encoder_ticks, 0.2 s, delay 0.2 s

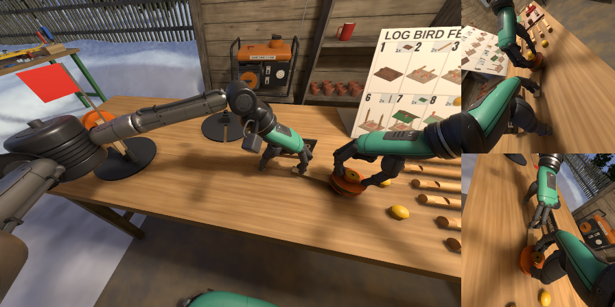R joints 134 80 -115 126 102 -53 -11, 468 -204 50, -1 0 -100, 60 80 -1, 34, tips 12 23 123, 24 72 125, 6 73 124, -10 42 58, -22 40 54. L joints 96 33 -78 105 91 -61 -14, 487 -48 27, 1 -1 -100, -14 99 -1, 86, tips 15 4 125, 24 -97 125, 6 -97 125, -10 -40 66, -21 -40 59. Torso joints 124. Base. Head 11 30. Camera 214 18 356, 67 17 -72, 19 -98 -6
3577,2961,738,3479,3207,1443,1919,34,12,23,123,24,72,125,6,73,124,-10,42,58,-22,40,54,3138,2425,1156,3240,3079,1359,1891,86,15,4,125,24,-97,125,6,-97,125,-10,-40,66,-21,-40,59,124,0,0,2048,2177,2385

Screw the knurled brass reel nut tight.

3559,2946,746,3446,3277,1437,1804,44,15,20,125,23,80,126,6,80,126,-10,40,66,-22,39,60,3139,2421,1152,3235,3080,1353,1890,86,15,4,124,24,-98,125,7,-97,126,-10,-40,66,-21,-40,58,124,0,0,2048,2176,2385
